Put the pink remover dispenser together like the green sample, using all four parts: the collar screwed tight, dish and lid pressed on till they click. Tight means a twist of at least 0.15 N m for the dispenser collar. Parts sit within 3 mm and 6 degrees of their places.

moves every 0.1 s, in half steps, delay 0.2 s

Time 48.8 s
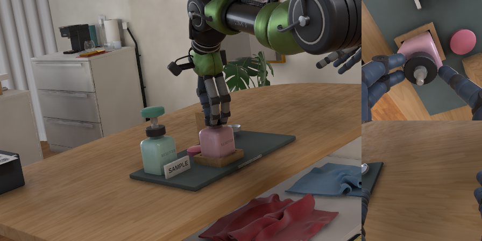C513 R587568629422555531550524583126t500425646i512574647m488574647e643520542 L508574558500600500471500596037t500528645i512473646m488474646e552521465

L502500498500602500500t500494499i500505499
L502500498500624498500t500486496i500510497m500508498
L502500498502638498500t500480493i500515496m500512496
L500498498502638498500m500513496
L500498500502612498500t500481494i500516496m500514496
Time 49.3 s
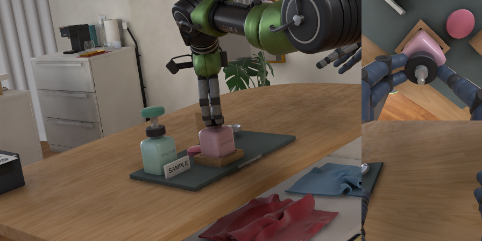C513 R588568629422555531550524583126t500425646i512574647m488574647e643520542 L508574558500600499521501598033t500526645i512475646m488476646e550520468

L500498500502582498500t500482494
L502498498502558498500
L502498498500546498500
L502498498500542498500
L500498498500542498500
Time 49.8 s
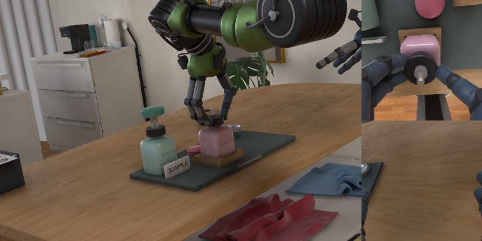C513 R587568629422555531550524583126t500425646i512574647m488574647e643520542 L508574558500600500584500554031t500524645i512476646m488477646e542518478

L500498498500542500500
L500498498500540500500
L502498498500530500500
hold
hold
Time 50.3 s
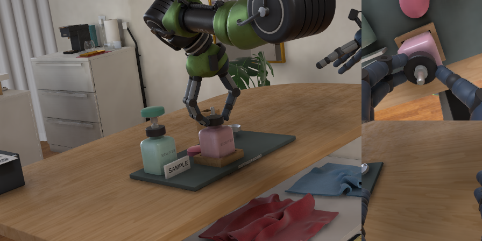C513 R587568629422555531550524583126t500425646i512574647m488574647e643520542 L508574558500600500596500527031t500524645i512476647m488477646e540517482

hold
hold
L500498498500496498500t500491497i500508498m500507498
L500498498500488498500t500499500i500501500m500501500
L500498498500452500500t500501500i500499500m500499500
L500498498500412500500t500502500i500497500m500497500
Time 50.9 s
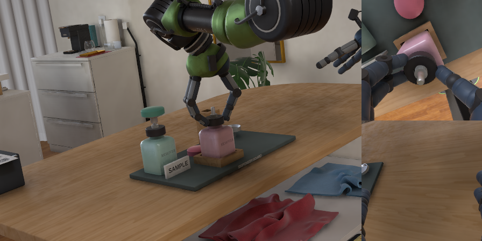C513 R587568629422555531550524583126t500425646i512574647m488574647e643520542 L508574558500600500597500523032t500525645i512476647m488476646e540516482

L500498498500380500500t500502500
L500498498502364500500i500498500
L500498498502358500500
L500498498502356500500
L500498500502358500500
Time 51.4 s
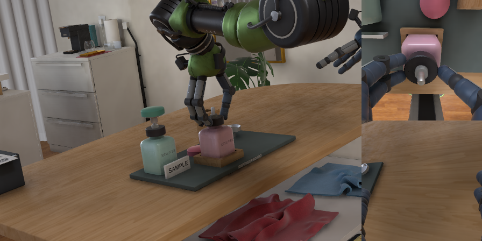C513 R588568629422555531550524583126t500425646i512574647m488574647e643520542 L508574558500600498560501580038t500528645i512472647m488473646e547520472

L500498500504366502500
L500498502504402502500
hold
L500498500504478502500t500500499
Lt500500499i500499500m500499500
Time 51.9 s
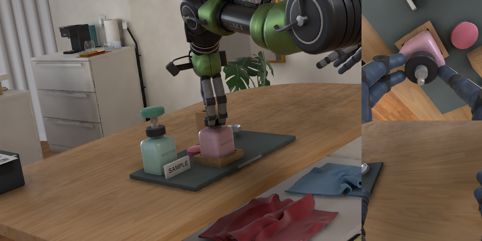C513 R587568629422555531550524583126t500425646i512574647m488574647e643520542 L508574558501600499478501598038t500528645i512472647m488473646e552521465

Lt500501500
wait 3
Lt500500501
L502500496m500499501
L502502496498500500500
Lm500499500
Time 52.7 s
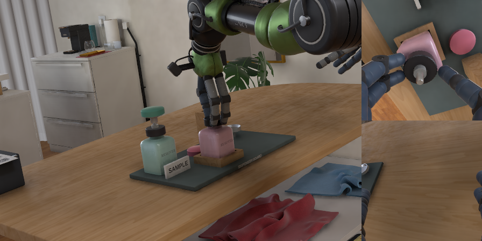C513 R587568629422555531550524583126t500425646i512574647m488574647e643520542 L508574558500600501469499595040t500529645i512472647m488472646e553521464

L500500498
hold
hold
L500498498502506500500t500494500i500505500m500505500
L500498498502514500500
L500498498500524500500t500494500i500505500
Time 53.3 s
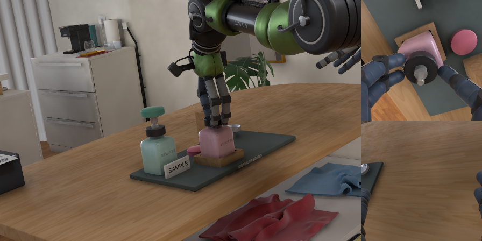C513 R587568629422555531550524583126t500425646i512574647m488574647e643520542 L508574558500600500469500595041t500529646i512472647m488471646e553521465

L500498496500532500500t500500499i500501499m500501500
L500500498500538500500t500492497i500506498m500505499
L500500498500542500500t500484494i500512496m500510497
L500498498500542500500t500478492i500516495m500514495
L500498498500542500500t500480493m500514496
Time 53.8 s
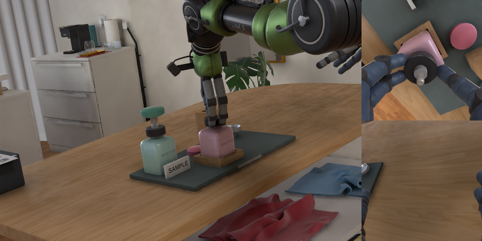C513 R587568629422555531550524583126t500425646i512574647m488574647e643520542 L508574558500600500485500599034t500526645i512474647m488475646e552521465

L500498498502542498500
L502498498502544498500t500482494
L502498496500544500500m500514496
L500498498500542500500
L500498498500542500500
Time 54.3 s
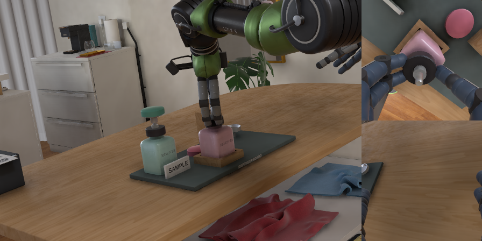C513 R587568629422555531550524583126t500425646i512574647m488574647e643520542 L508574558500600500516500599031t500524645i512475646m488476646e550520467

L500498498500542500500
L500498498500498500500
hold
hold
hold
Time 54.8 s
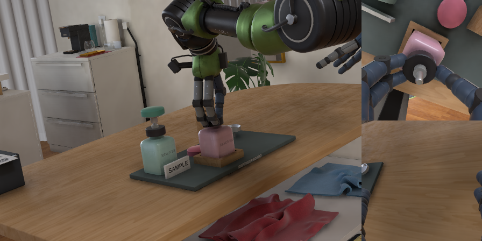C513 R587568629422555531550524583126t500425646i512574647m488574647e643520542 L508574558500600500537500593031t500524645i512474646m488476646e549520469

hold
L500498498500502500500t500484495i500514496m500512496
L500498498500504500500t500493498i500506499m500505499
L500498498500502500500t500501500i500499500m500499500
L500494498502498500500t500502500i500498500m500498500
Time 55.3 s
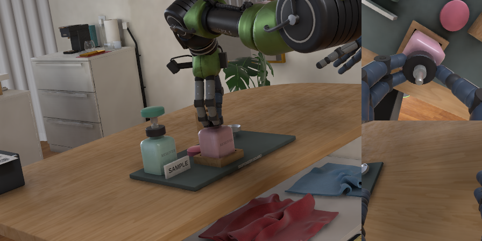C513 R587568629422555531550524583126t500425646i512574647m488574647e643520542 L508574558500600500533500594032t500524645i512474646m488476646e549520469

L500472496502498504500t500503500i500497500m500497500
L502442496503502508500t500503500i500496500m500496500
L504410496507510518500t500509500i500493500m500491500
L506392498510516527500m500493500
L507396508512520533500
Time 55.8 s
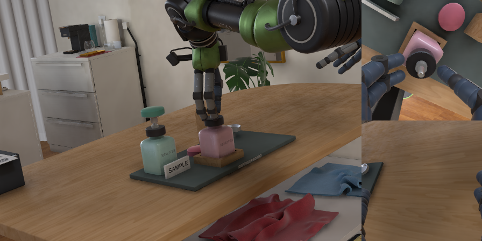C513 R587568629422555531550524583126t500425646i512574647m488574647e643520542 L508567558496600502534500594043t500529645i512469647m488470646e550520468

L512416525514520537500
L521460555514522537500
L527502584514522537500
L532530604514522537500t500501501
L535544612514522537500
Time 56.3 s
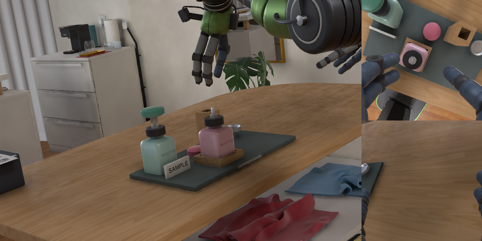C513 R588568628422555531550524583126t500425646i512574647m488574647e643520542 L510552564474596512546502589053t500535645i512465647m488466646e552521466

L537546615516522539500
L537548615516522539500
L537550611518522537500
L534556602516522537500
L525576576516522537500
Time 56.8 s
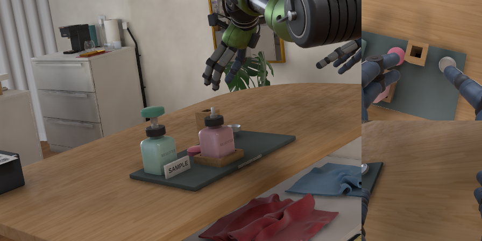C513 R587568629422555531550524583126t500425646i512574647m488574647e643520542 L516562590450582527559509580054t500536646i512465647m488466646e552519476

L517594545516522537500
L509600517514520533500
L504590500512518527500
L500562494509512517500
hold
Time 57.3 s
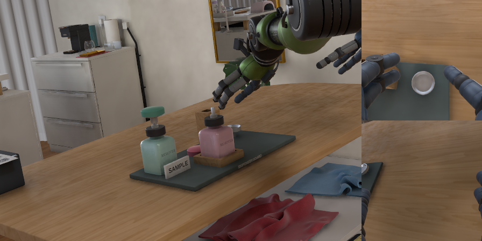C513 R588568629422555531550524583126t500425646i512574647m488574647e643520542 L520579602437565542567518572054t500536646i512465647m488466646e553518482

hold
hold
L500500496500500500500
hold
hold
hold
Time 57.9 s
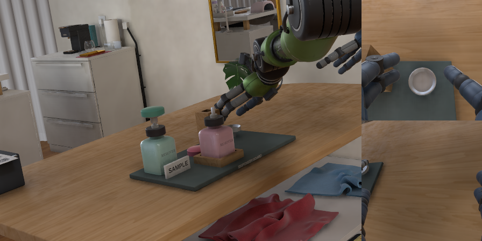C513 R588568629422555531550524583126t500425646i512574647m488574647e643520542 L520583601436562545568519571054t500536646i512465647m488466646e553518481

hold
hold
L498498500
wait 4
L500516496
L500532496
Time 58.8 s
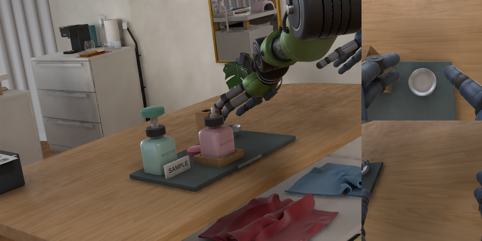C513 R588568629422555531550524583126t500425646i512574647m488574647e643520542 L519583601436562545568519571054t500536646i512465647m488466646e553518482

L500544496
L500542498
L500528498
hold
hold
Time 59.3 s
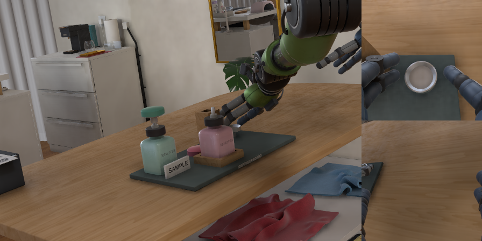C513 R588568629422555531550524583126t500425646i512574647m488574647e643520542 L519590601436562545568519571054t500536646i512465647m488466646e553517484

hold
hold
Lt500491500i500508500m500508500
L500500498t500488500i500512500m500512500
Lt500497499i500501500m500501500
Lt500494498i500505499m500504499
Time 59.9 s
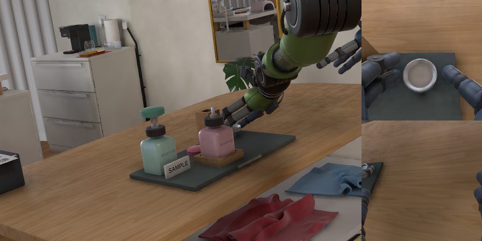C513 R588568629422555531550524583126t500425646i512574647m488574647e643520542 L519591601436562545568519571042t500530646i512471647m488471646e553517485

Lt500491497i500506498m500507498
Lt500484495i500513497m500514497
hold
Lt500488497i500507499m500515497
L500496498m500517496
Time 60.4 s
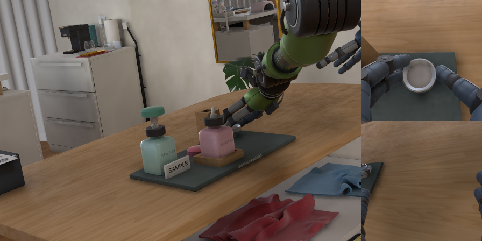C513 R588568629422555531550524583126t500425646i512574647m488574647e643520542 L520591601436562545568519571029t500523643i512482644m488471647e553517485

L500494496t500490498i500503500m500518496
L500484496m500519495
L500470496
L500452498t500488497i500502500m500519495
L500438498
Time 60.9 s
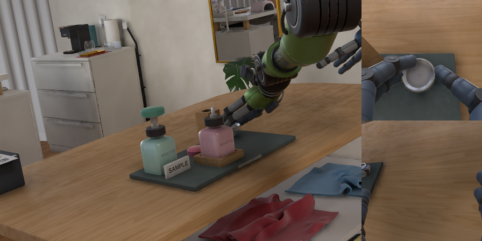C513 R588568629422555531550524583126t500425646i512574647m488574647e643520542 L520589601436562545568519571027t500523644i512486644m488471647e553517484

L498422494500502502500
L497408486
L488408463498508502500t500491497i500499500m500517496
L480426431498518502500t500492498i500498501m500516497
L472446402498526504500t500493498i500497500m500515496
